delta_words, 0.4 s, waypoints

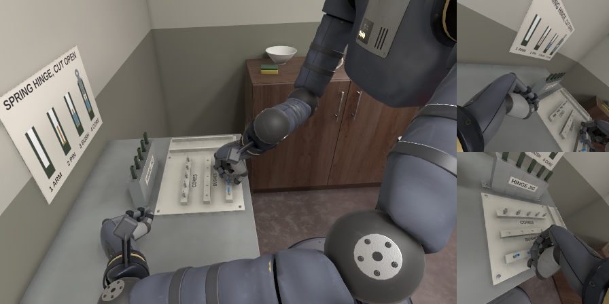R -12 483 547, -1 100 0, -77 0 64, 0, tips 18 41 103, 19 52 108, 7 43 68, -10 41 60, -21 40 54. L -184 431 396, 31 34 89, 94 0 -33, 0, tips 14 -39 123, 22 -48 125, 4 -49 125, -12 -51 122, -28 -53 110. Base. Camera 499, -2 58 81, 100 3 0

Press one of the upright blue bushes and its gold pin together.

R up 4 tipaway 0t500500502i500497498m500500500r500501499l500500500 L down 1 tipaway 0t501497500i501498500m500500499r500500500l500500500 B500500500
